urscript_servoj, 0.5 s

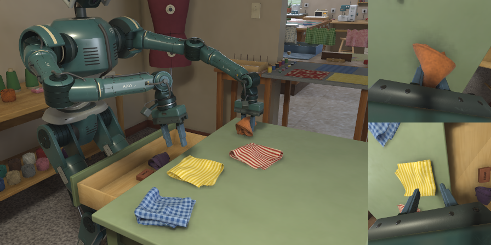R joints 75 30 -83 90 65 -82 -29, 542 -114 892, 25 2 -97, -97 1 -25, 50. L joints 82 24 -110 37 -75 71 -79, 618 298 813, -1 0 -100, -100 1 1, 24. Torso joints 390. Base. Camera 1148 -985 1362, -51 78 -35, 84 55 -2
servoj([1.3170, 0.5190, -1.4410, 1.5675, 1.1426, -1.4298, -0.5136]) # right
rq_move(139) # right
servoj([1.4307, 0.4185, -1.9194, 0.6452, -1.3124, 1.2322, -1.3759]) # left
rq_move(199) # left
set_torso([0.390])
set_base([0.000, 0.000, 0.0000])

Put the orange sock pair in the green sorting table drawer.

servoj([1.3171, 0.5185, -1.4410, 1.5666, 1.1427, -1.4299, -0.5139]) # right
servoj([1.4282, 0.4164, -1.9185, 0.6411, -1.3119, 1.2317, -1.3781]) # left
rq_move(214) # left
